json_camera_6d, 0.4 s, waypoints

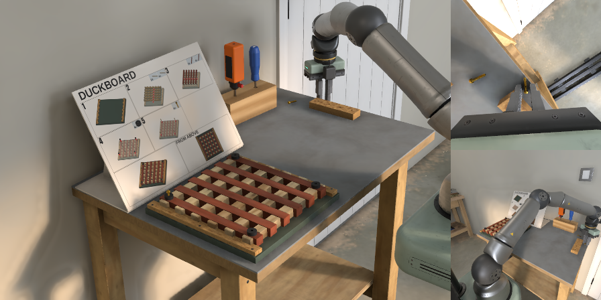R 295 -156 2189, 4 89 46, 95 -17 25, 16. Base. Camera 897, -4 -89 -46
{"arm": {"position": [0.295, -0.156, 2.189], "rotation": [-0.298, -0.433, 0.851, 0.954, -0.168, 0.248], "gripper": 0.016}, "base": [0.000, 0.000, 0.000]}

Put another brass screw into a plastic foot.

{"arm": {"position": [0.295, -0.160, 2.186], "rotation": [-0.298, -0.434, 0.850, 0.954, -0.169, 0.248], "gripper": 0.000}, "base": [0.000, 0.000, 0.000]}
